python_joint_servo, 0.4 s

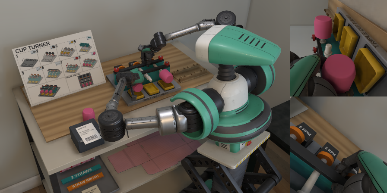R joints 131 25 -121 91 -101 64 -98, 629 -87 105, 0 -1 -100, 98 -22 0, 12, tips 16 39 122, 24 66 127, 6 66 127, -10 43 56, -22 42 51. L joints 93 57 -85 111 92 -33 -69, 575 72 82, 71 -16 -69, 22 98 0, 25, tips 29 -26 122, 23 -70 123, 6 -63 120, -10 -43 56, -22 -41 51. Torso joints 185. Base. Camera -503 976 1064, 58 -54 -61, -68 -73 -1
right.servo_j([2.282, 0.435, -2.112, 1.583, -1.771, 1.114, -1.716])
right.gripper.move(0.012)
right.move_thumb(0.016, 0.039, 0.122)
right.move_index(0.024, 0.066, 0.127)
right.move_middle(0.006, 0.066, 0.127)
right.move_ring(-0.010, 0.043, 0.056)
right.move_little(-0.022, 0.042, 0.051)
left.servo_j([1.630, 0.988, -1.490, 1.929, 1.614, -0.579, -1.210])
left.gripper.move(0.025)
left.move_thumb(0.029, -0.026, 0.122)
left.move_index(0.023, -0.070, 0.123)
left.move_middle(0.006, -0.063, 0.120)
left.move_ring(-0.010, -0.043, 0.056)
left.move_little(-0.022, -0.041, 0.051)
torso.move(0.185)
base.move(0.000, 0.000, 0.000)

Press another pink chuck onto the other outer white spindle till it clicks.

right.servo_j([2.283, 0.433, -2.104, 1.599, -1.758, 1.109, -1.717])
right.gripper.move(0.000)
right.move_thumb(0.023, 0.081, 0.092)
right.move_index(0.018, 0.030, 0.110)
right.move_middle(0.004, 0.033, 0.108)
right.move_ring(-0.011, 0.043, 0.056)
right.move_little(-0.021, 0.041, 0.052)
left.servo_j([1.651, 0.981, -1.490, 1.944, 1.563, -0.577, -1.139])
left.gripper.move(0.010)
left.move_thumb(0.023, -0.068, 0.102)
left.move_index(0.021, -0.049, 0.117)
left.move_middle(0.006, -0.053, 0.117)
left.move_little(-0.021, -0.041, 0.052)
